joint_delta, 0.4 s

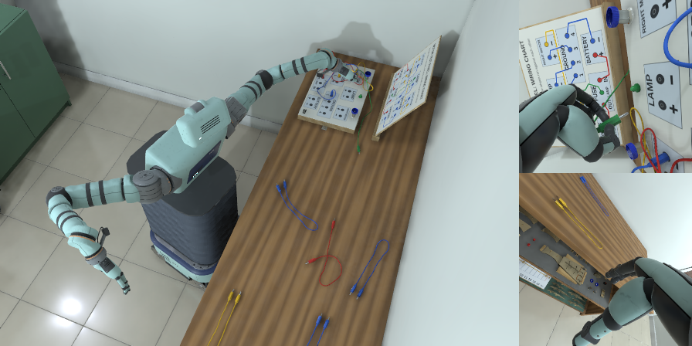R joints -62 56 99 122 132 -89 15, 244 -550 192, -1 -15 -99, 100 -1 -1, 81, tips 13 -10 103, 18 89 104, 3 90 105. L joints -13 69 61 78 84 -66 -44, 358 815 116, 11 72 -68, -99 15 0, 0, tips 15 -30 91, 15 -48 92, 6 -38 53. Torso joints 118. Base. Camera 973 -720 1621, -35 46 -82, 80 60 -1

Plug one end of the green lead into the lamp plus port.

L500499498499497502499499t501489494i502510494m500500499 B500500500
